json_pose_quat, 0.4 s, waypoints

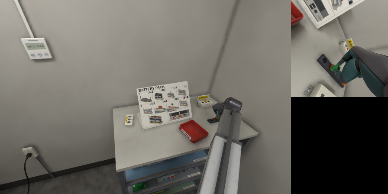R 589 -538 80, 1 -42 -91, 100 3 0, 0, tips 15 34 121, 16 63 122, 7 31 74, -8 28 67, -17 30 58. Base. Camera 41 149 679, 82 -20 -53, -23 -97 0
{"arm": {"position": [0.589, -0.538, 0.080], "rotation": [0.154, 0.681, 0.700, -0.153], "gripper": 0.000, "thumb": [0.015, 0.034, 0.121], "index": [0.016, 0.063, 0.122], "middle": [0.007, 0.031, 0.074], "ring": [-0.008, 0.028, 0.067], "little": [-0.017, 0.030, 0.058]}, "base": [0.000, 0.000, 0.000]}

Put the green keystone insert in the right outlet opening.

{"arm": {"position": [0.540, -0.605, 0.083], "rotation": [0.165, 0.682, 0.698, -0.145], "thumb": [0.017, 0.050, 0.115], "index": [0.019, 0.047, 0.117], "middle": [0.007, 0.032, 0.071], "ring": [-0.008, 0.029, 0.063], "little": [-0.017, 0.031, 0.058]}}
